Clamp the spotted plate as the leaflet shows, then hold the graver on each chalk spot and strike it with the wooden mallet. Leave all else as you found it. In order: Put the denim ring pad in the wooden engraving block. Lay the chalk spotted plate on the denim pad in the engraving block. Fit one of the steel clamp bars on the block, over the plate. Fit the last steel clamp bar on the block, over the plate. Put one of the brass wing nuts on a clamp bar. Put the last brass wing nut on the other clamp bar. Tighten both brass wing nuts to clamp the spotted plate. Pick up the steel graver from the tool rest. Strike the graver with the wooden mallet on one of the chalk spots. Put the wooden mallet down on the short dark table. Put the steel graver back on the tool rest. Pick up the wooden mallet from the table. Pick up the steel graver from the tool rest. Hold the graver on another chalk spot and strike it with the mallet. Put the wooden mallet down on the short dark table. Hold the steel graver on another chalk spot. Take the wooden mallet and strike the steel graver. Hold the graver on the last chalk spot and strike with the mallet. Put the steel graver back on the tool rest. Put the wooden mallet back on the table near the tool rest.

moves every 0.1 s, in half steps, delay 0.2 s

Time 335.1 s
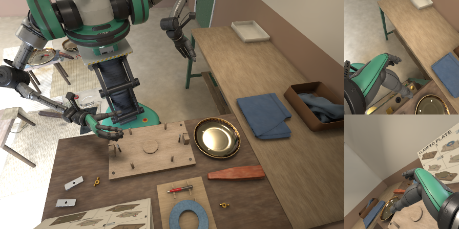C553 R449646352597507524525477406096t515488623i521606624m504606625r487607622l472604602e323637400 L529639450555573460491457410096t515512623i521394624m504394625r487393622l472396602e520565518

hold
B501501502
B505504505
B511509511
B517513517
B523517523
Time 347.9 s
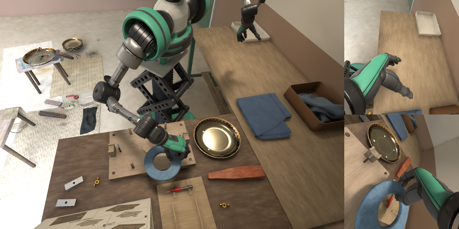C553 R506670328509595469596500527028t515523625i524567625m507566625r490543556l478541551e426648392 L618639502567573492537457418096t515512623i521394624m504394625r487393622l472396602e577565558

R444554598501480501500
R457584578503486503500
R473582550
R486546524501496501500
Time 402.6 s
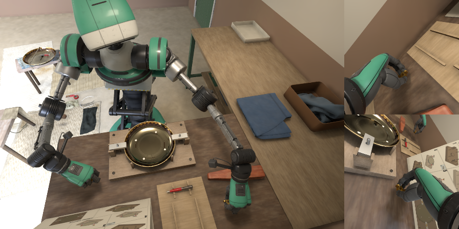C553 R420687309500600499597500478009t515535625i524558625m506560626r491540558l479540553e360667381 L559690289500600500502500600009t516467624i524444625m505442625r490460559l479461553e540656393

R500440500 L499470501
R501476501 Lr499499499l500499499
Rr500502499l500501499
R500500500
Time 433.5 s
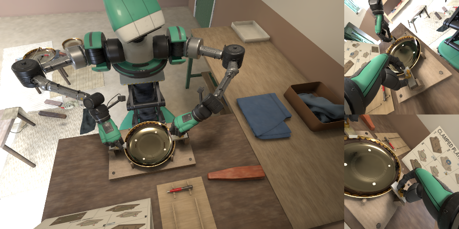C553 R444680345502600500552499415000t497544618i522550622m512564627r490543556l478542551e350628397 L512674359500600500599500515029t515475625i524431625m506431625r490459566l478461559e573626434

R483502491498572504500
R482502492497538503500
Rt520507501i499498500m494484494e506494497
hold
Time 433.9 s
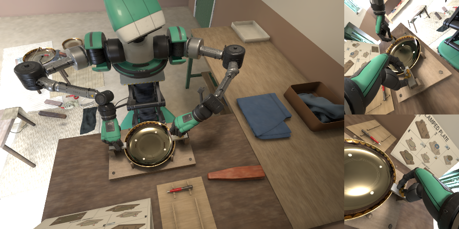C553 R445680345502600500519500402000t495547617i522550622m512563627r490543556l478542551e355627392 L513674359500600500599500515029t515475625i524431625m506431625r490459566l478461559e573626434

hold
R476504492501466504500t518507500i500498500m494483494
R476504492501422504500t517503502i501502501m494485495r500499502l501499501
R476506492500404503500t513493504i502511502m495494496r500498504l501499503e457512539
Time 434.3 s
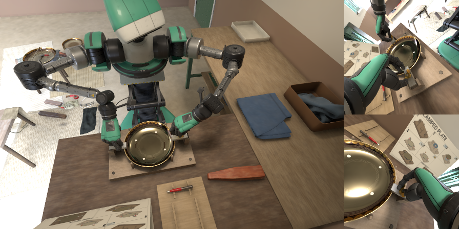C553 R445680345502600499520499402000t495548617i521548622m512563627r490543556l478542551e355626392 L512674359500600500599500515029t515475625i524431625m506431625r490459566l478461559e573626434

R481508491500406503500t514478506i501516502m496506498r500499506l501498504
R485490489499424501500t513476506i501517502m496507498r500499504l501498507
R490464490499448501500t513473506i501512502m496506498
R493436495499472501500t511474504m497502498r500500502 L499478499
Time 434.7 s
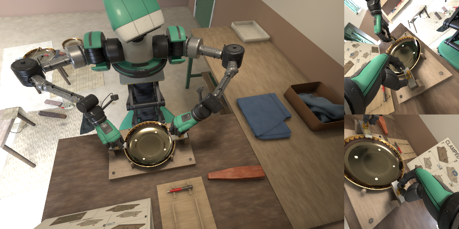C553 R442679345501600500576500435005t506543620i523560624m509567627r490541561l479540555e348628399 L512674359500600500599500515029t515475625i524431625m506431625r490459566l478461559e573626434

R496416501t507487501m498499498r500500502 L499442501
R500432503t500501500i500501500m500499500r500500502l500500501 L500438503
R501468501500500500500t497507500m501498501r500500502 L500466503
hold
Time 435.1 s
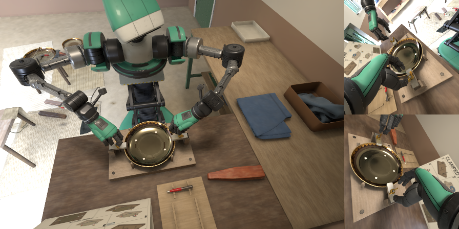C553 R441666344500600499586499449038t519517625i524569626m505571624r490541564l479539559e348626399 L511667359500600500599500515029t515475625i524431625m506431625r490459566l478461559e572625434

hold
Rr500499501
R499498501
L500502500500490500500t500497500i500504500m500503500
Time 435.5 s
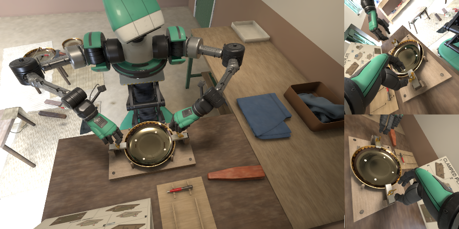C553 R442664344500600500586500449030t516524625i524569626m506569626r490541565l479539560e348626399 L512665359500600500599500515029t515475625i524431625m506431625r490459566l478461559e572624434

L501520499500450500500t500495499i500502499m500502499
L501538501500410500500t500489497i500505499m500505498r500500498l501500498e528496556
Re500492500 L500542503499398501500t500497500i500501500m500501500r500501500l501500500e524488562
L497538503499402501500t500494499i500504500m500503500r500500499l500500499
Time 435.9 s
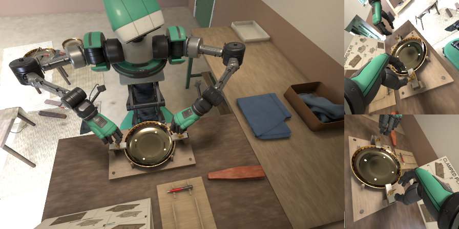C553 R441664344500600500586500449030t515524625i524569626m506569626r490540566l479539560e348625399 L512668359501600501593499536023t515472624i524434625m506434625r490459566l478461559e574624436

L496540501499428501500t500505501i500499500m500499501r500500501l500500501
L496552501499464501500t500503501r500500501
L500544500t500499501i500503501m500504501
L501524501t500497501i500503501
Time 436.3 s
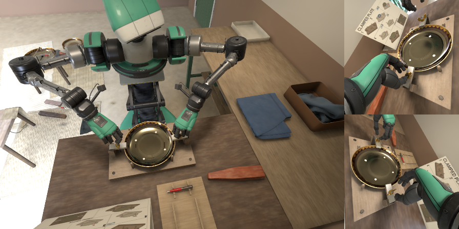C553 R441664344500600500586500449030t515524625i524569626m506569626r490540566l479539560e348625399 L511678359500600500557500582019t515470624i524435625m506435625r490460565l479461559e577622445

L501504501t500495500i500504500m500505500
Lt499500500i500506500m500506500
Li500506500m500506500
Li500504500m500501500
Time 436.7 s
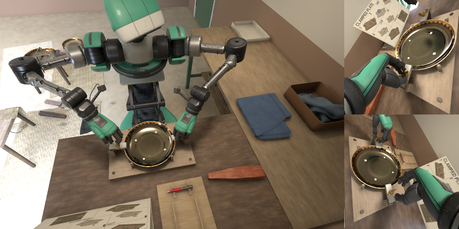C553 R442664344500600500586500449030t515524625i524569626m506569626r490540566l479539560e348625399 L512681359500600500556500583013t515468625i524439626m506440626r490460566l479461559e578624445

Lt501489497i499502498m500503497r500500499
Lt502481494i499504497m500506496r500500497l500500497
Lt502480493i498506497m500508496l501500497
Lt501485495i499506498m500507497r500500497
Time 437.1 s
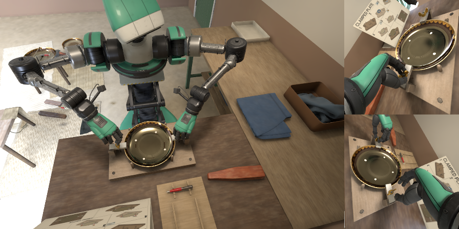C553 R441664344500600500586500449030t515524625i524569626m506569626r490540566l479539560e348625399 L512681359500600500556500583011t515467624i524441625m506441625r490460566l479461559e578624445

L499498499500522500500r500500497l501499498
L499498499500556500500l500500498
L500500497500584500500t501486496r500500497l500500498e493540469
L500500500500600500500t499486496r500500497l500500498
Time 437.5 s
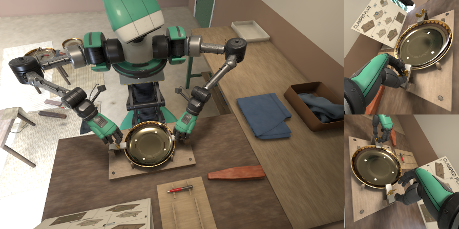C553 R442664344500600500586500449030t515524625i524569626m506569626r490540566l479539560e348625399 L512681359500600500564500577010t516466624i524441625m506441625r490460562l479460556e578624445

L499500501500610500500
L497500503499616499500t493485495i498510497r500499498l500499498
L497500503499618499500t492483494i498513496r500499498l500499498
L497500506500616497500t495481493i499513496e434506411
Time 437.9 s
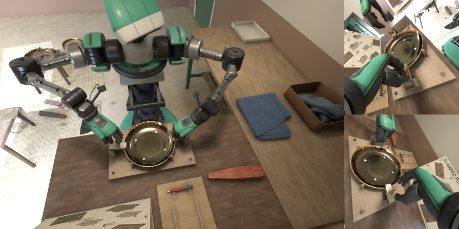C553 R442664344500600500586500449030t515524625i524569626m506569626r490540566l479539560e348625399 L512681358500600500599500517009t520465624i524438626m506445624r491460559l479460553e575631436

L500502508501606499500t492480492m500500501r499499499l500499499
L501500510503570497500t487481493m500503499l500499499
Lt482480492i501515495r499499499
L508500512500510497500
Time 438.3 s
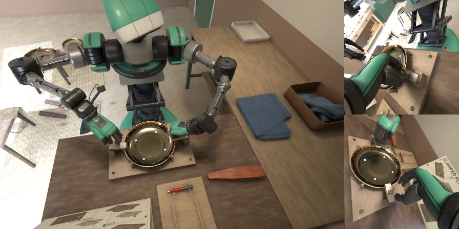C553 R441664343500600500586500449030t515524625i524569626m506569626r490540566l479539560e348625399 L511681357498600500585501447009t528466624i521437626m506447623r490459557l478459551e563633419

hold
Lr500498499
L508502512502500496500t487486496i501511497r500499500
L508502512502480496500t496496499i501503499
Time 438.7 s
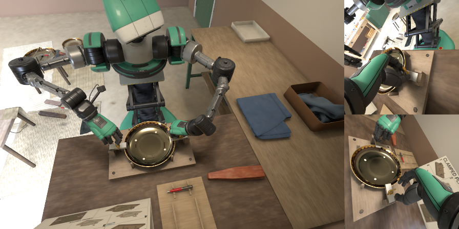C553 R441664344500600500586500449030t515524625i524569626m506569626r490540566l479539560e348625399 L511681357498600500582501443007t528466624i520437626m506450622r490458556l478458551e560633417

L508502512501456499500t500501500i500499500m500499500r500501500e533494535
L507500510501442499500t501501500i500498500m500498500r500501500
L505494509501442499500t502501499i500497500m500497500
L504470507500452497500t501502499i500497500m500497500
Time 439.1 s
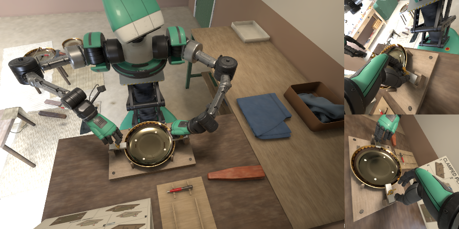C553 R441664344500600500586500449030t515524625i524569626m506569626r490540566l479539560e348625399 L511681358499600500592501462009t526467625i520437626m506450622r490458556l478458551e564633421

L504442507501464499500t498506500i500494500m501490502r500501502l500501501
L501418507t493507501i501495500m501484502r500501504l500502504e511466520
L500422503t491506501i501498500m500486503r500501503l501503504
L500452500499498499500t492503500i501501499m500492502r500501506l501501505
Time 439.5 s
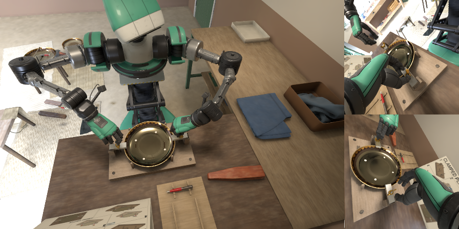C553 R442664344500600500586500449030t515524625i524569626m506569626r490540566l479539560e348624399 L512671359499600500600501492022t525472624i520430626m506440623r490459558l478459552e570629429

L501482499t494501500i503502499
L503500500500500500500r500500504l500500503
Li502500500m500499500r500499503
L500500500r500500502l500500502
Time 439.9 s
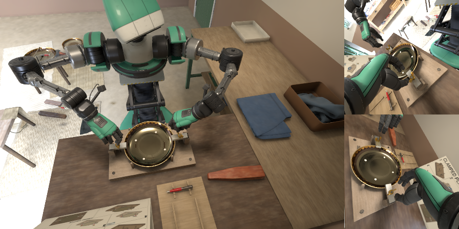C553 R441664344500600500586500449030t515524625i524569626m506569626r490540566l479539560e348624399 L512665359500600500600500493028t517475625i522431625m506432625r490460563l479460557e570627429

B500501499
Lr500500501 B500504492
B501510480
B503518465
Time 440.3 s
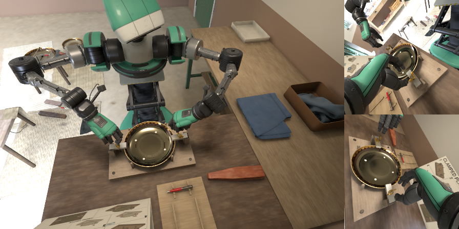C553 R441664344500600500586500449030t515524625i524569626m506569626r490540566l479539560e348624400 L511665358500600500600500492029t516475625i524431625m506431625r490460566l478461559e570627428

B504525452
L503500500 B505530440
B506534431
B507538425
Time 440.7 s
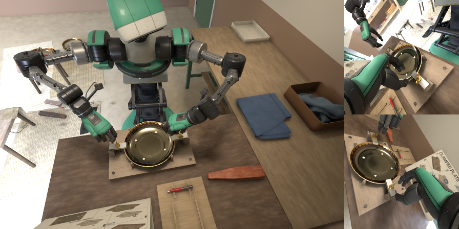C553 R435664346500600500580500440030t515524625i524569626m506569626r490540566l479539560e348624409 L506665353500600500598500482029t516475625i524431625m506431625r490460566l478461559e571627419

B507540421
B507540420
B507539421
B507537426
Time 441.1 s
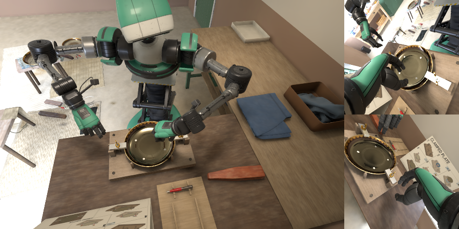C553 R422664353500600500566500424030t515524625i524569626m506569626r490540566l479539560e351624431 L494665344500600500592500461029t516475625i524431625m506431625r490460566l478461559e571627395

B506533433
B504528443
B503523455
B502516468
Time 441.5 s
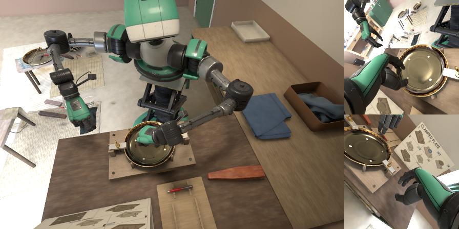C553 R412664361500600500549500413030t515524625i524569626m506569626r490540566l479539560e358624453 L480665338500600500582500443029t516475625i524431625m506431625r490460566l478461559e566627372

B501509482
hold
hold
hold
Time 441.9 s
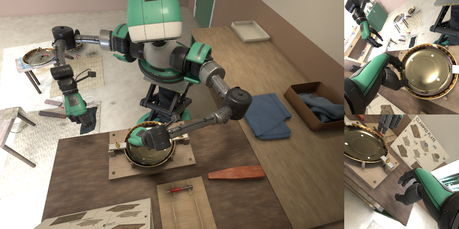C553 R408664365500600500542500409030t515524625i524569626m506569626r490540566l479539560e363624463 L474665337500600500577500437029t516475625i524431625m506431625r490460566l478461559e561627361

hold
hold
hold
Lt499504501i500495502m500498501r500500501
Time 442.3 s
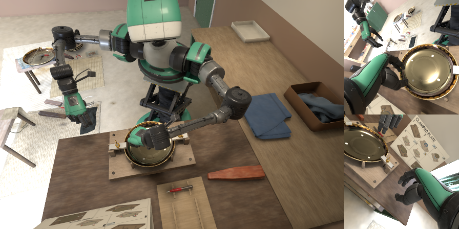C553 R408664365500600500542500409030t515524625i524569626m506569626r490540566l479539560e363624463 L474665337500600500577500437029t516475625i524431625m506431625r490460566l478461559e561627361

Lt499515501i499485502m500489502r500502512l501502506
Lt499527501i498473501m499479503r498488541l501500526
Lt500531498i498472498m498474501r497454554l497477546
Lt501523496i498481497m498474498r497436541l492442539
Lt501512497i499489497m498482497r499445515l492437517
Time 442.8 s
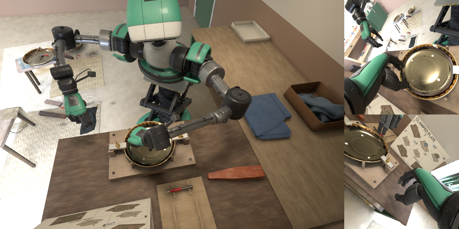C553 R408664365500600500542500409030t515524625i524569626m506569626r490540566l479539560e363624463 L474665337500600500577500437055t514489626i523416628m506421627r490462582l479463568e561627361

Lr501475501l497461499
Lr500490498l500483493
Lm500499500r500496499
L506500497497502500500t500498501i500506501m500503500r500500499l500502501
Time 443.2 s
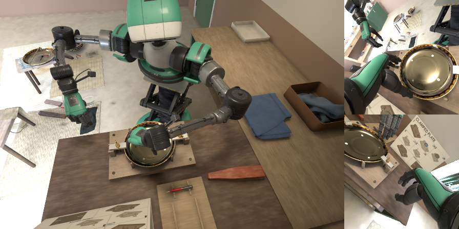C553 R408664365500600500542500409030t515524625i524569626m506569626r490540566l479539560e363624463 L474665337500600500577500437096t515512623i521395624m504394625r487397623l472401605e561627361

L536500475487516498500t500492501i500511501m500509500r500507500l500508504
L571502450479532495500t500489501i500514501m500512500r500511500l500511505
L589522437473542492500t500486501i500512500m500512500r500511500l500511503
L589544437475548491500i500512500m500512500r500511500l500511502e513506505
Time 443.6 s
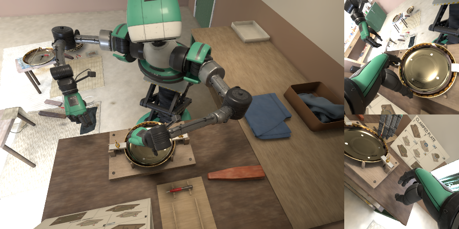C553 R408664365500600500542500409030t515524625i524569626m506569626r490540566l479539560e363624463 L477665335500600497575498434096t515510624i521400625m504397625r488397622l473402606e562627361

L587560438479552489500i500512500m500512500r500511500l500512500e508510503
L586564437483550488500t500497498i500512500m500512500r500511500l500511500e499508499
L585568438489546488500t500493499i500512500m500512500r500511500l500511500
L585566438493540490500t500490500i500512500m500512500r500512500l500510500
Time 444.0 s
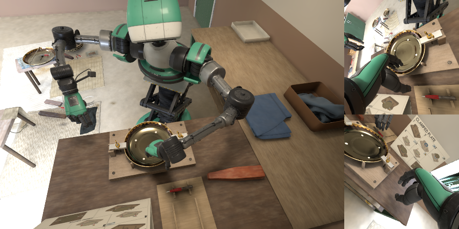C553 R408664365500600500542500409030t515524625i524569626m506569626r490540566l479539560e363625463 L495673321501598480550482415066t515496625i521416625m504413625r488411622l473418609e565628362

L585566438496530493500t500489500i500511500m500512500r500512500l500505500
L580558439497518494500t500489500i500505500m500510500r500512500l500504500
L553538460499510496500t500489500i500503500m500505500r500506500
Lt500489500m500503500r500504500
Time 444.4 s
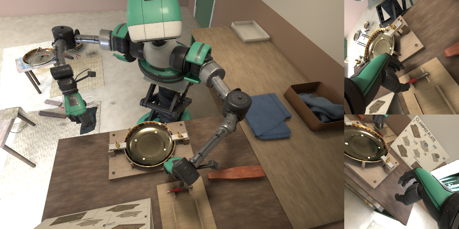C553 R408664365500600500542500409030t515524625i524569626m506569626r490540566l479539560e363624463 L514688307500597474522475406039t515485625i521433626m504430625r488428622l473430609e563633361

Lt500497499i500504499m500502499
Lt500499500i500501500m500501500
Lt500499500
Lt500491499i500503500m500502500
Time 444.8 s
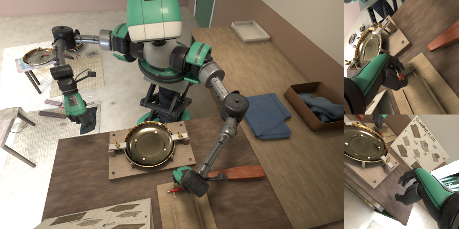C553 R408664365500600500542500409030t515524625i524569626m506569626r490540566l479539560e363624463 L518691303501597474519475405026t516475624i521435625m504434625r488433622l472432609e562634361

Lt500498500i500499500m501500500
L500500500t499499500m500499500
Lm500499500
hold
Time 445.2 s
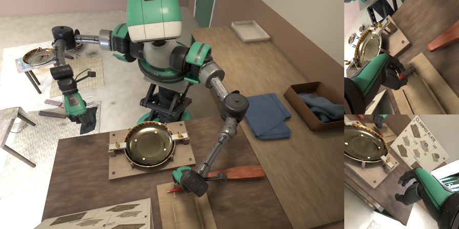C553 R408664365500600500542500409030t515524625i524569626m506569626r490540566l479539560e363624463 L518691303501597474519474405019t516471624i521437625m504435625r488433622l472432609e562634361

L500500500
hold
L497514503
L493542507500498500500
L491558508e501516501
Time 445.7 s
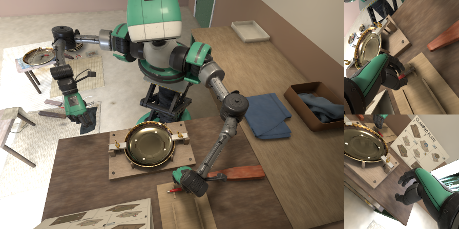C553 R408664365500600500542500409030t515524625i524569626m506569626r490540566l479539560e363624463 L518692303501597474519474405023t515472624i521434625m504434625r488433622l472432609e562634361

L496554504e500512500
L499534501
hold
L501502501
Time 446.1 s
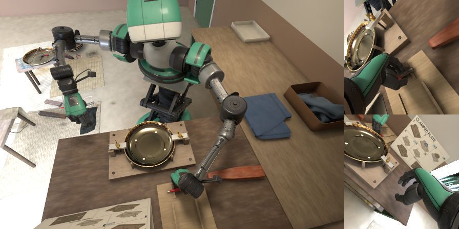C553 R408664365500600500542500409030t515524625i524569626m506569626r490540566l479539560e363625463 L517702304501597474520474405023t515472624i521434625m504434625r488433622l472432609e562637361

Lt500497500i500502500m500503500r500504500l500503500
Lt500495500i500504500m500505500r500506500l500505500
Li500504500r500506500l500505500
Lt500496500i500505500m500505500r500506500l500505500
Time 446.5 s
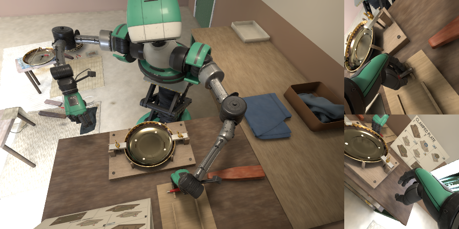C553 R408664365500600499542500409030t515524625i524569626m506569626r490540566l479539560e363625463 L517703305501597474520474405021t515471624i521435625m504435625r488435622l472433609e562637361

Lt500496500i500505500m500505500r500506500l500505500
Lt500496500i500505500m500505500r500506500l500506500
Lt500501500i500505500m500505500r500506499l500506500
Lt500496498i500502499m500501499r500502499
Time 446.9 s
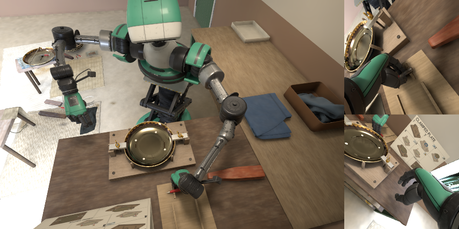C553 R408664365500600500542500409030t515524625i524569626m506569626r490540566l479539560e363625463 L517703304501597474520474405010t515467625i521441626m504442626r487443622l472441609e562637361

Lt501489496i500503498r500503499
Lt502483495i500504498m500501499
L500496500i499506498m500503499
L500486500t501487496m500504498r501504498
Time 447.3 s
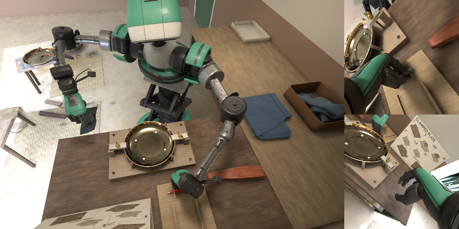C553 R408664365500600500542500409030t515524625i524569626m506569626r490540566l479539560e363625463 L517703304501597474520474405009t515466624i521442625m504442625r487444622l472445609e562637361

L500472500i499508497r501505498
L500450500
L499432501r500502499
L499416501
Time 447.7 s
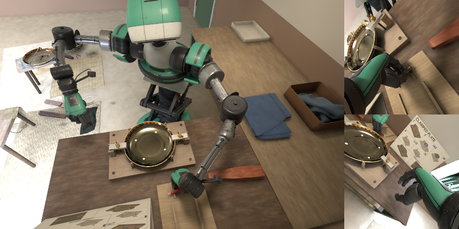C553 R408664365500600500542500409030t515524625i524569626m506569626r490540566l479539560e363625463 L517699304501597474519474405007t516464624i520441625m504442625r487446622l472445609e562636361

L501418501
L501446501
Lt499488496
hold
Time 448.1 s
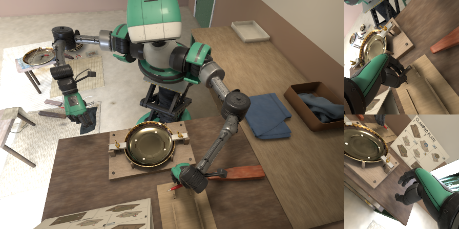C553 R408664365500600500542500409030t515524625i524569626m506569626r490540566l479539560e363625463 L517683304501596474520474405007t516464624i520441625m504442625r487446621l472445609e563632361

L500500500
hold
B498502507
Lt498489496 B494506518
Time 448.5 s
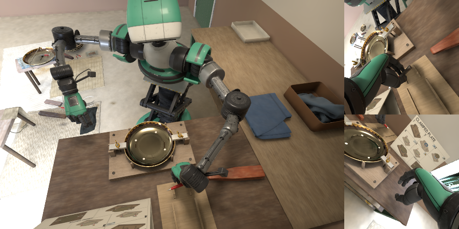C553 R408664365500600500542500409030t515524625i524569626m506569626r490540566l479539560e363625463 L517683304501597474520474405007t516464624i520441625m504442625r487446621l472445609e563631361

B489512533
B484517546
B480521558
B477523567
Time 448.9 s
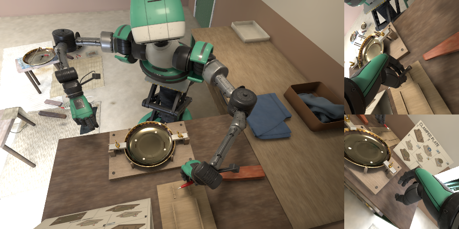C553 R418665361500600500547499412030t515524625i524569626m506569626r490540566l479539560e366625458 L531683308503597474525474407007t515464624i520442625m504442625r487446621l472445609e570631365

L501498501499500501500 B474525573
B472526578
B472527580
B472527580
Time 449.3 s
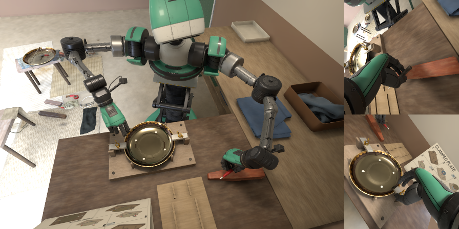C553 R454664354500600500563500423030t515524625i524569626m506569626r490540566l479539560e383625440 L574683323508596475543474413007t515464624i520442625m504442625r487446621l472445609e600631386

L499498501 B473526576
B476524570
B479521562
B483518552
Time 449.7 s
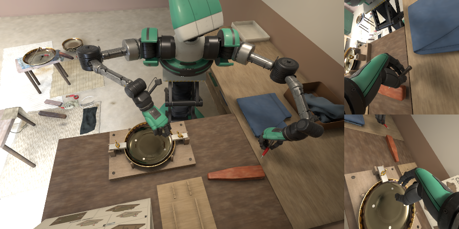C553 R495664355500600500579500439030t515524625i524569626m506569626r490540566l479539560e407625423 L620683351513596477561474425007t515464624i520442625m504442625r487446621l472445609e631631419

Lt497488496 B487514540
B492510526
B496505512
hold
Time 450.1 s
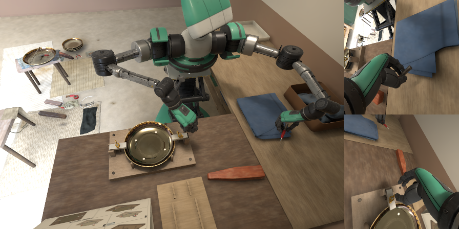C553 R520664360500600499587500450030t515524625i524569626m506569626r490540566l479539560e425625414 L644683373516596479571474434007t515464624i520442625m504442625r487445622l472445609e647631444

hold
hold
hold
hold
